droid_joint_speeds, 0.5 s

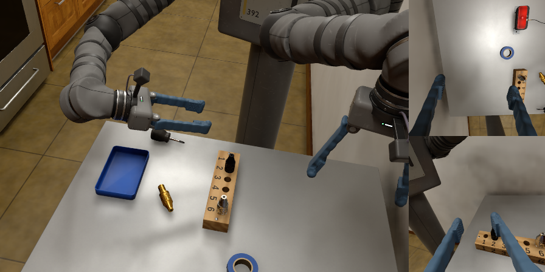R joints 62 25 -58 73 -83 115 -120, 472 -6 176, -62 74 -26, 77 64 0, 56. L joints 92 -23 63 77 24 161 62, 589 340 281, 0 0 -100, 11 -99 0, 124. Camera 1099 304 759, -67 -31 -68, -48 88 7

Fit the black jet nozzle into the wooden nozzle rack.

[0.00, 0.00, 0.00, 0.00, 0.00, 0.00, 0.00, 0.55, 0.00, 0.00, 0.00, 0.00, 0.00, 0.00, 0.00, 0.00]
